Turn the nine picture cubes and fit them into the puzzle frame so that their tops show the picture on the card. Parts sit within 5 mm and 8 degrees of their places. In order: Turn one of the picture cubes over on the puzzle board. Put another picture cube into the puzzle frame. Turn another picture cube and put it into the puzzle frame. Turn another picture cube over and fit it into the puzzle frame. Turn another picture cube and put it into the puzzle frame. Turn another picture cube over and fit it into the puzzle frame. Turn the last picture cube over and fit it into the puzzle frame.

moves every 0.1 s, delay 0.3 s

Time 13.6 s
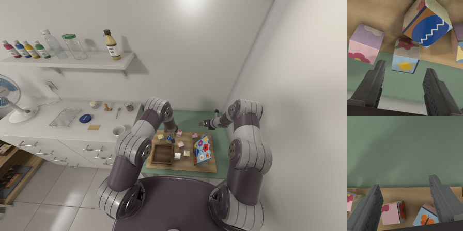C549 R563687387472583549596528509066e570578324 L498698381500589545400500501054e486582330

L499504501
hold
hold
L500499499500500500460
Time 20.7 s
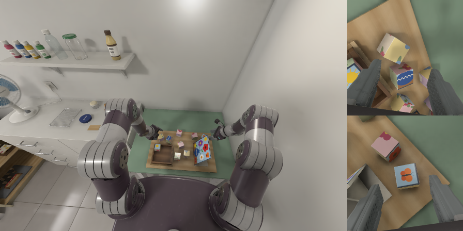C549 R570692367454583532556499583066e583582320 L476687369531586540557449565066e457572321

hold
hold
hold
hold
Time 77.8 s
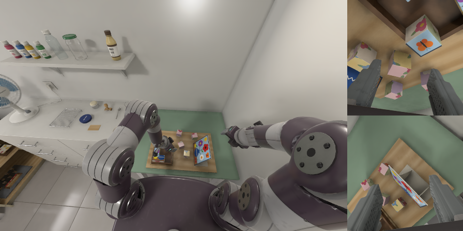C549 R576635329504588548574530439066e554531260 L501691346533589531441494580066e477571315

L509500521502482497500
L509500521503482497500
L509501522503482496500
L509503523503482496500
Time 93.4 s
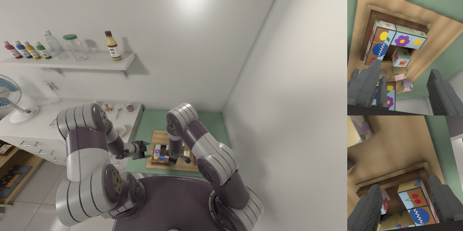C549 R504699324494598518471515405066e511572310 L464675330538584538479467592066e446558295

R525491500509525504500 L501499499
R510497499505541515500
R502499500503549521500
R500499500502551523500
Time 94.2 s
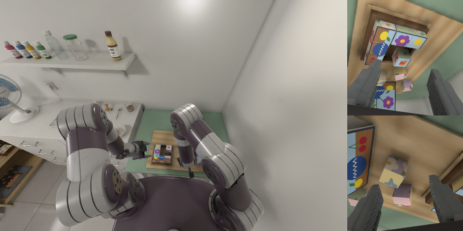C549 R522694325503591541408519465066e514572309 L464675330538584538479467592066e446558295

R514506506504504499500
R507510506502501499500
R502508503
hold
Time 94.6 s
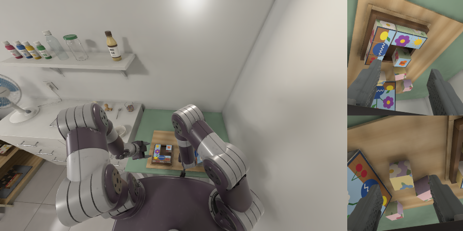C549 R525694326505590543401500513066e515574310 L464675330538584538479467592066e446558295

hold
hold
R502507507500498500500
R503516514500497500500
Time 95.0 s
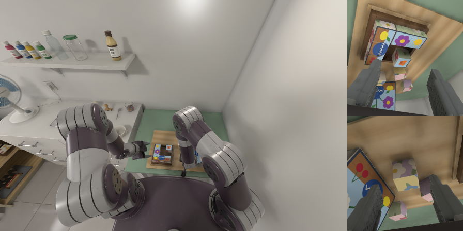C549 R527697328506589545401500514066e515577312 L464675330538584538479467592066e446558295

R503522517
R503523515500499500500
R502519511
R501514506
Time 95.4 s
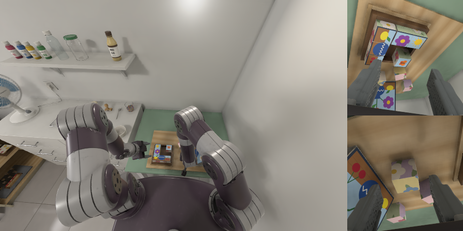C549 R527701331506589545401500512066e517580315 L464675330538584538479467592066e446558296

R501507503
hold
hold
R500499499500500500460
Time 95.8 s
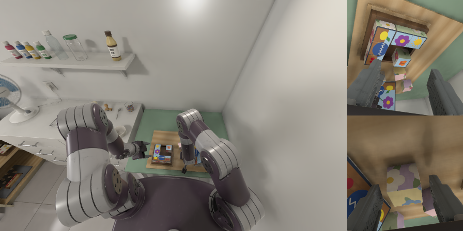C549 R528709336505589544401500511066e519589320 L464675330538584538479467592066e446558295

R500499499500500500460
R500499499500500500460
R501500499500500500490
R501500499500500500490
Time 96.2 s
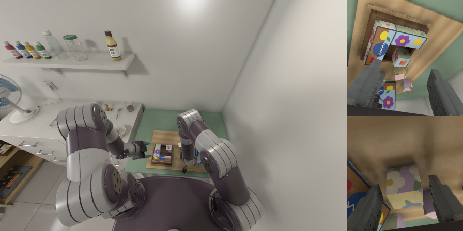C549 R528710336505589544401500511052e519589320 L464675330538584538479467592066e446558295

R501500499500500500490
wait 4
R501484499500500500504 L504494514497503499497
R500469499500499500500 L508489529494506497493
R497461502500495501500 L509486537492509496500
R493460505500489501500 L508486535493512496500
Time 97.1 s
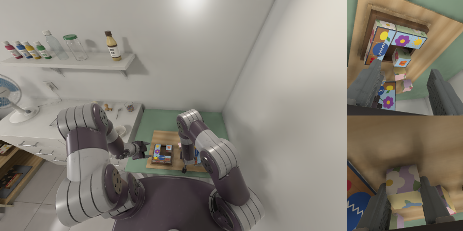C549 R528710336505589544401501511041e519589320 L464675330538584538479467592066e446558295

R489466507500485502500 L505491522502523501500
R485476508500482503500 L502496507515533507500
R482483510501481504500 L501498499522539509500
R480486512501481505500 L500498498523540510500
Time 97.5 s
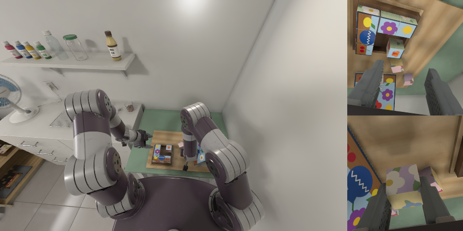C549 R526695337501589545400500503041e523574315 L467670343546585524490478597059e446554308

R480489513501482506500 L500499499523540510500
R480491514502482507500 L500499500523539510500
R480492513502482508500 L501499499523539510500
R481492511502483509500 L501498501520538509500
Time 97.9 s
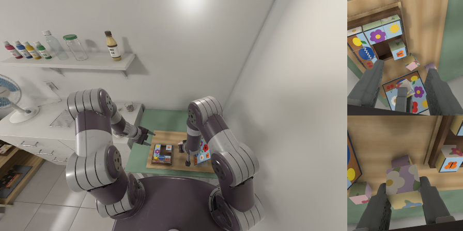C549 R519688341485589543403495477041e528567314 L467669345548585521543457579059e446555308

R482492511503484511500 L503491514510528503500
R483493510503484512500 L505485529498518496500
R484494511503484512500 L505482538490513493500
R484494510503485512500 L504482539489511492500
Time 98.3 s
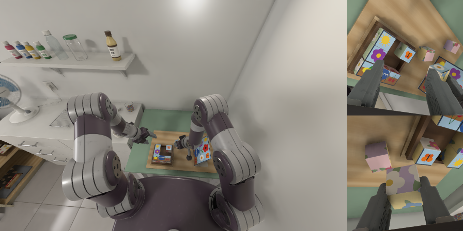C549 R510685347466586539413486453041e533566316 L467669346548585521581448527059e447557305

R484494509503486513500 L507490530491508493500
R485493508503487514500 L511498520495505495500
R486493508504487515500 L510501510
R487494507504487516500 L505500503500500499500
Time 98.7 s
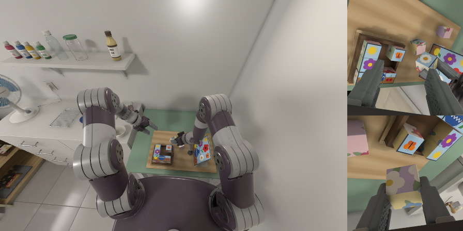C549 R503683351444577532428475435041e538569320 L469662360557582502581443512059e445560316

R487494507505488516500
R487494508505489516500
R487494508505490516500
R487494508505491516500
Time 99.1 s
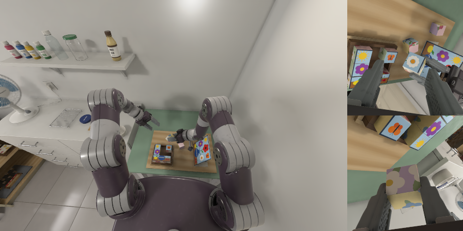C549 R497680354425562522448465422041e543577326 L472662366561579495579440511059e446565322

R486494508506492517500
R484494508506492517500
R482493509505494514500
R482492510504496510500
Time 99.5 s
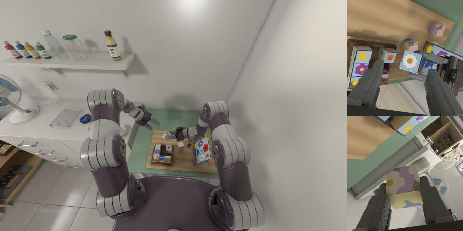C549 R491679358410542514469462413041e545587330 L472662366561579496579440511059e446565322

R488494506502498506500
hold
R500498499
hold
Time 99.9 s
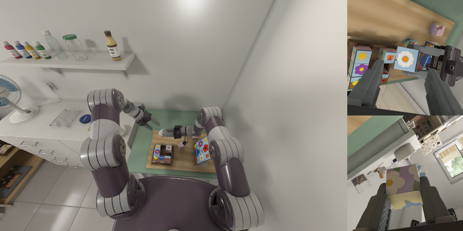C549 R484676362403524507484463409041e543598333 L472662366561579496579440511059e446565322

L502501499
L507508499
L512515498500501500500
L516520498
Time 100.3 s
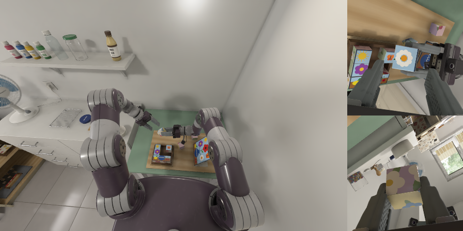C549 R482676363403521507485463408041e543599333 L472662366561579496579440511059e446565322

L517520498
L515516497
L510511498
L505506498
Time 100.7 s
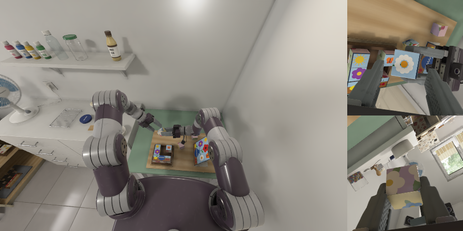C549 R482676363403522507485463408041e543599333 L476668366561579495579440511059e448569324

hold
hold
L500499499500500500460
L501499499500500500460
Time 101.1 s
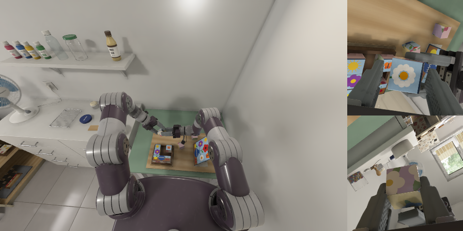C549 R482676363403521507485463408041e542599333 L481674365561579495579440511059e450572326

L501499499500500500460
L501499499500500500490
L501499499500500500490
L500499499500500501490
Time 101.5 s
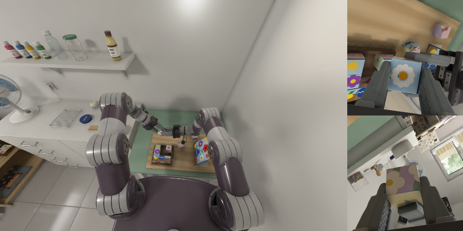C549 R482676363403522507485463408041e542599333 L481674365561579495579440511041e450572327

hold
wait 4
R501499499500500500513 L501500499500500500504
hold
hold
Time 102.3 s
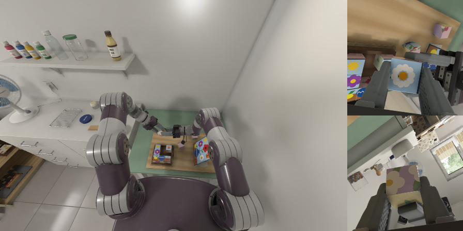C549 R482676363403521507485463408041e542599333 L481674365561579495579440511041e450572326

hold
R508497498
R522494497
R531493493501501497504 L501497494501500502500
R530495488503502492500 L503495487502500504500
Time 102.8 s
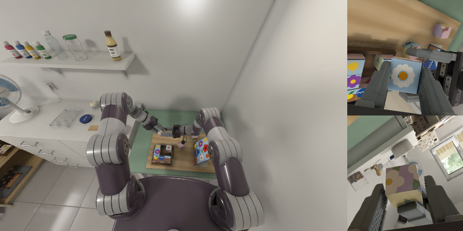C549 R482676363403521507485463408054e543599333 L481674365561579494579440511041e450572327

R521496483504504487508 L504496481503500508500
R512498480505505484500 L504500481505500513500
R507500476505505483500 L504503483506500516500
R507501473504504482500 L504504484506501516500
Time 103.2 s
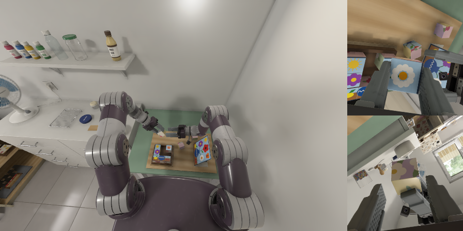C549 R493674360404526509482465408058e550593332 L481673363559581496581442510041e451570324

R516501479501502486500 L504505484506501516500
R531499494497499495500 L504505483506501517500
R537498508495496502500 L505506482506501517500
R533498514495496505500 L506507481506501517500
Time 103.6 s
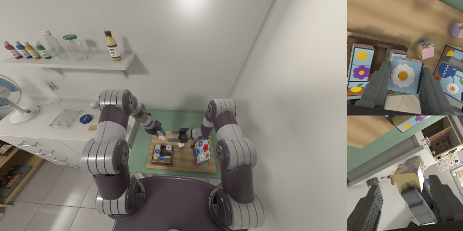C549 R497673352413546518468477408066e548578327 L483675356541591502591459506041e458562318

R522498512496497504500 L506509477506502516500
R509498505 L508511472506503515500
R501499500 L513516472505504512500
L520523479503505508500
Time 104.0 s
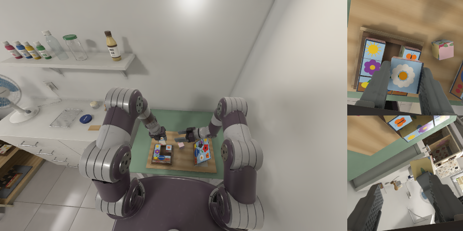C549 R509673353413548513471473408066e558578327 L484678349518598511598482502041e468558314

L520526489501505504500
L513524497
L505517500500501499500
Re500501501 L500507499e496509496
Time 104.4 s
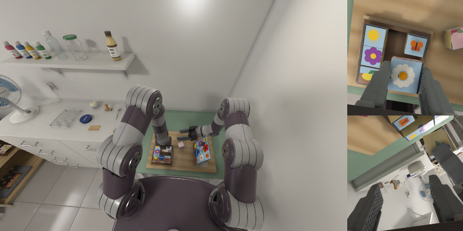C549 R512673355412547511473471408066e561579328 L490685339501599517600500496041e483559316

Le496503496
hold
L500499500
hold
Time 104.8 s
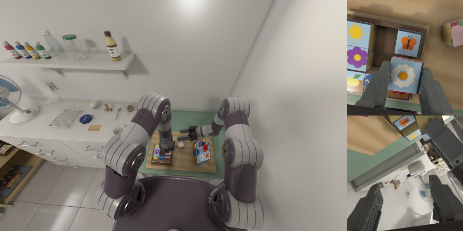C549 R512672355412547511473471408066e560579327 L493692338500599517600501493041e486566316

hold
hold
R498499499 L498499499
hold
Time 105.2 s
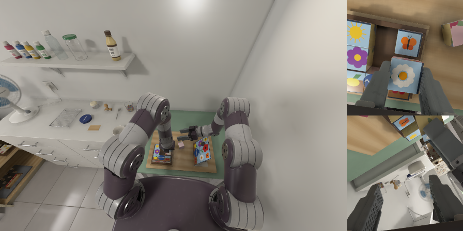C549 R512672355412547511473471408066e560579328 L493692338501599517600501493041e486566316

hold
R499499499
hold
L499500499
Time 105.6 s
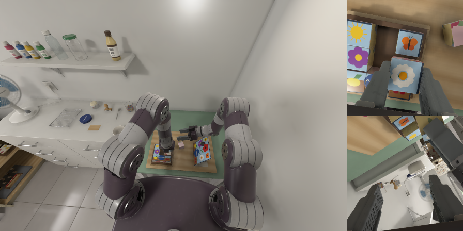C549 R511672355412547511473471408066e560579328 L493692338501599517600501493041e486566316

L499504499
L500508499
L500508500
L500505502502500499500
L499504500505500499500
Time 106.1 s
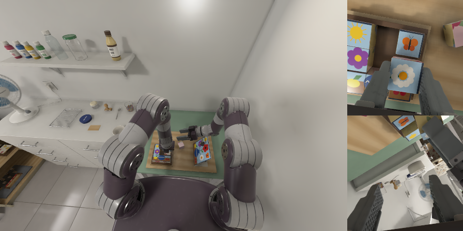C549 R511672355412547511473471408066e560578328 L493693338501599517600501493041e486567317

L500504498508500499500
L500506497509500500500
L500509497509500500500
L500511497507500499500
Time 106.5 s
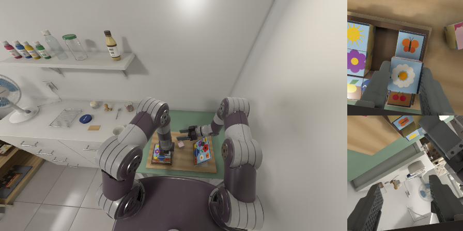C549 R511672355412547511473471408066e560578328 L493696338501598521600500493041e486571316

L500512498505500499500
L500512498503500500500
L501511498
L501508498
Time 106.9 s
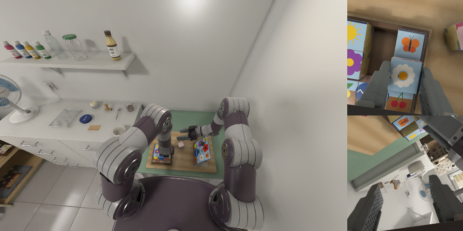C549 R511672355412547511473471408066e560579328 L493700338502595532600500493041e488576313

L500505499
L499503499
hold
hold
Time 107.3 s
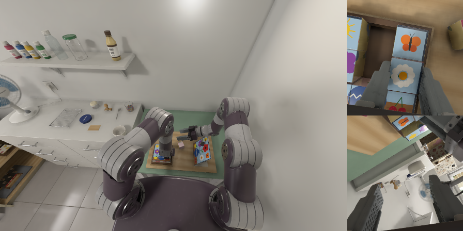C549 R511672355412547511473471408066e560578328 L493705337502594534600501493041e490581314

R512492494501501496500 L500499499500500500510
R524485489502502492497 L500497499500500500508
R527483488502502487500 L500486499
R524485488502502483500 L500472499
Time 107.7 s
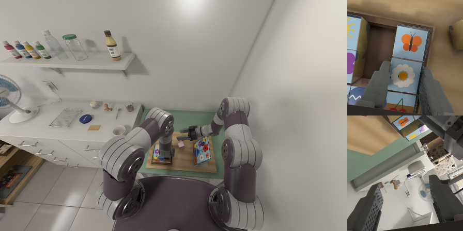C549 R512672354413547511472471408066e560578328 L493706337502594534600501493043e490582314

R521487490503503480500 L499459499500502500500
R520488490503504480500 L499450499499505500505
R520487490503504480500 L499448499498510500500
R521487490503503480497 L499450499497515500500
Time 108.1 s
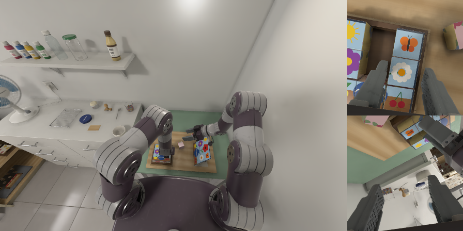C549 R522666350424563517464481409063e563565320 L493698337502594534600500493049e488576312

R522486490504503480500 L501453501497518500500e475462475
R523486489504504481496 L506456505498519500500
R525485488504504481500 L516463512498519500500
R527484488504504481500 L525473519498519500500
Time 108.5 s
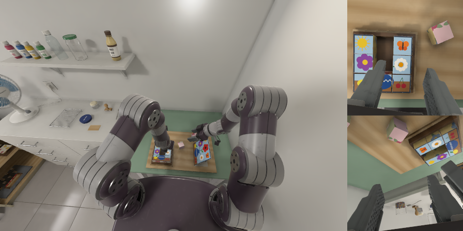C549 R532661347446580524456497410060e560551308 L493676338508595531597500476054e480557303

R531482488505504480500 L532486525498519499500e510497516
R534480486505504481500 L535494527499519498500e512507518
R539477482506504482500e497485455 L537497528500519498500
R544474480507504483500e498488450 L537497528501519498500
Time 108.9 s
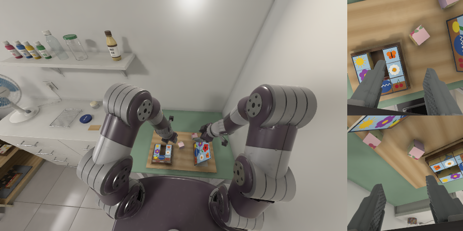C549 R543654343470590533453516413058e557541294 L501663344516595525587499451054e477546300

R547473479507504485500e498490452 L536498527501518497500
R547473480506503488500e497491459 L536498528502518496500
R541478483504502492500e496495468 L537499529502519496500
R533483486e496496479 L536500529502519496500
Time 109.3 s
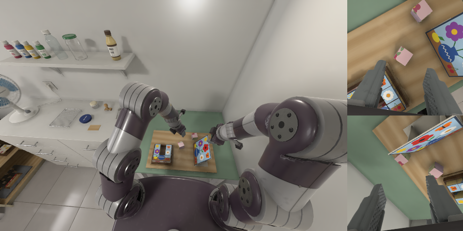C549 R559643336494590543455536418058e556534275 L516662356524595519571497429054e481550307

R520490491500501498500 L534508526503518496500
L531517523503518495500
L523529516504519495500
L515538509504518495500
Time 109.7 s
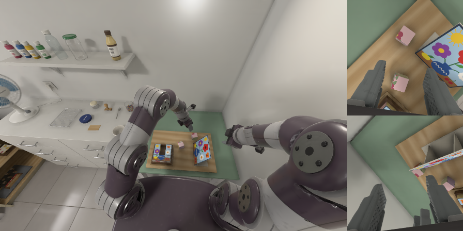C549 R575634330502588548456544422058e554532261 L531662368532594513549496413054e486559315

L509545504504516495500
L506548501504515495500
L503544499503510496500
L502536499502505497500
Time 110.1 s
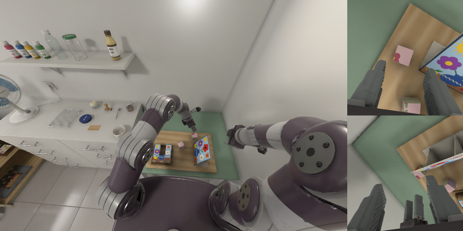C549 R576635329503588547456544421058e554531260 L540676373540591508524497403054e491573324

L501520500
L500507499
hold
hold
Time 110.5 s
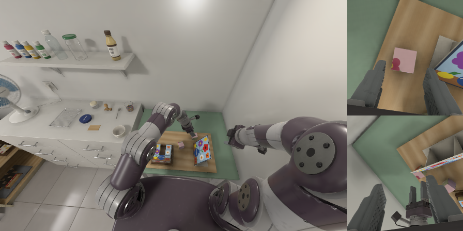C549 R576634329503588547456544421058e554531260 L541693374545589505512499401054e493589329

L501510500
L503521500
L506527500
L508526501
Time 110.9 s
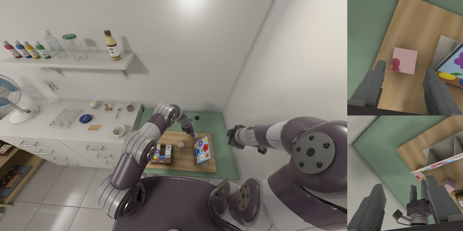C549 R576634329503588547456544421058e554531260 L542694374545589506512500401054e493590330

L508521500
L506515500
L503507500501499500500
L501502499
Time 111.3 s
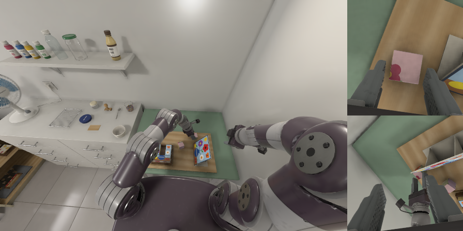C549 R576635329503588547456544421058e554531260 L545705374545589505512500401054e495600331

hold
L499499499500500500460
L499499500500500500460
L499500500500500500460
